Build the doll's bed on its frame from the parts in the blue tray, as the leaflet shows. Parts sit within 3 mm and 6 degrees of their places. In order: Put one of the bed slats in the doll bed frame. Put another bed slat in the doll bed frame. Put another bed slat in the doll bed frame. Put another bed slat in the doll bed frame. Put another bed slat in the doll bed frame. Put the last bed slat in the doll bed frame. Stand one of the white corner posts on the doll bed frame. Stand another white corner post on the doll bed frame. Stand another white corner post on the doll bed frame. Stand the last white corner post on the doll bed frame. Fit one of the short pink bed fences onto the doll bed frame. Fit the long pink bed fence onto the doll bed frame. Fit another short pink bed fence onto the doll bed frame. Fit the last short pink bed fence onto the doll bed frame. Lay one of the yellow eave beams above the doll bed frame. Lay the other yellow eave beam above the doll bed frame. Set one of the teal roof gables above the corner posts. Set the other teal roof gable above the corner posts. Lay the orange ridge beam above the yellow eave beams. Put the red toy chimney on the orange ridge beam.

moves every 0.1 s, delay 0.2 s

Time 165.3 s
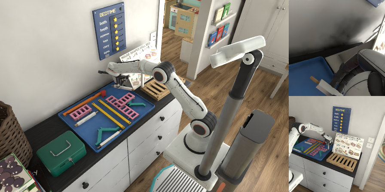C541 R455749568501600500522500598012t522551676i533585678m509584678r486560579l469559572e529649475

R535478472482493512500
R542479472481493516500
R545480475481494517500
R545481479483494518500
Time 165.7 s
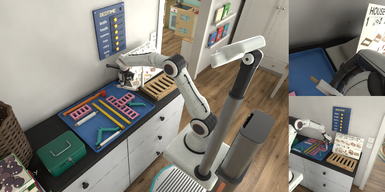C541 R465740556488597479512522597012t522551676i533585678m509584678r486560579l469559572e542636472

R544483482485493519500
R544484484487493519500
R542486489489493520500
R539488493491493521500
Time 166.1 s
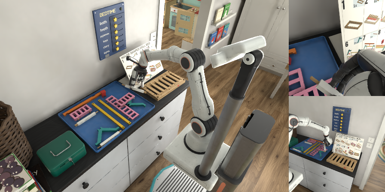C541 R482732546466583456493545589012t521551676i533585678m509584678r486560579l469559572e561624466

R539490497493492522500
R539489502495492523500
R538490506496492524500
R540491508496492526500
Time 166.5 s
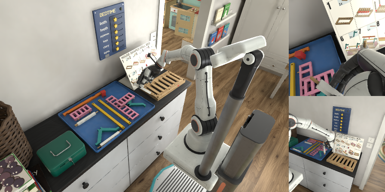C541 R498726543449564443469548582012t521551676i533585678m509584678r486560579l469559572e573621466

R543491510497492528500
R544492508498493530500
R541493505498495530500
R538494504499496530500
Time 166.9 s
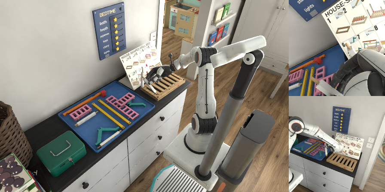C541 R514720546436540435444533576012t521551676i533585678m509584678r486560579l469559572e581627478

R534496503500497529500
R527506502500498524500
R520517501499499517500
R510521500499499510500
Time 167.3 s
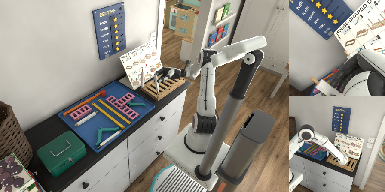C541 R529716548428512432432506573012t521551676i533585678m509584678r486560579l469559572e591638493

R503518499
R500510498
R500503498
hold
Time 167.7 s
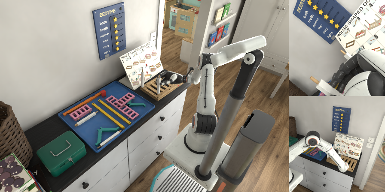C541 R533724549428503431431498572012t521551676i533585678m509584678r486560579l469559572e594649503

hold
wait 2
R498499498
hold
Rt503527490m499485493r499501500
